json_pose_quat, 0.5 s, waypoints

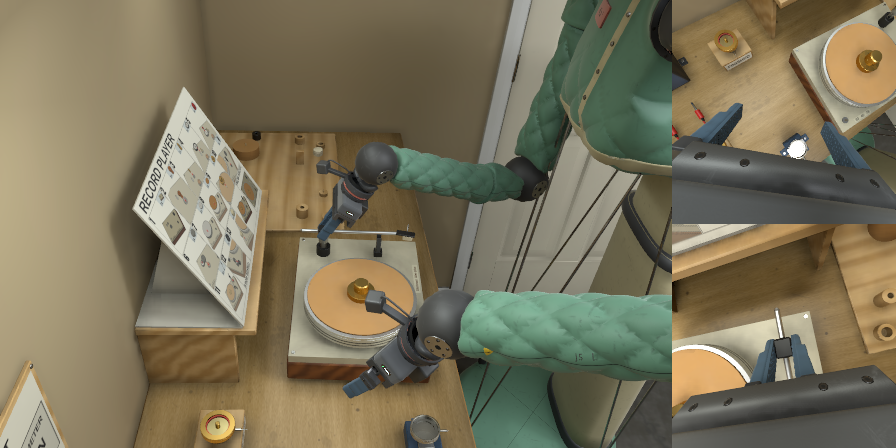R 666 72 960, 50 1 -87, 2 -100 0, 21. L 565 514 1050, 37 -33 -87, -67 -75 0, 110. Base. Camera 640 1101 1790, 0 -79 -62, -100 -3 4
{"right": {"position": [0.666, 0.072, 0.960], "rotation": [0.004, -0.966, -0.011, -0.257], "gripper": 0.021}, "left": {"position": [0.565, 0.514, 1.050], "rotation": [0.092, 0.902, -0.344, 0.243], "gripper": 0.110}, "base": [0.000, 0.000, 0.000]}

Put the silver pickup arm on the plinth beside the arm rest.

{"right": {"position": [0.666, 0.072, 0.950], "rotation": [0.001, -0.965, -0.012, -0.260], "gripper": 0.000}, "base": [0.000, 0.000, -0.001]}
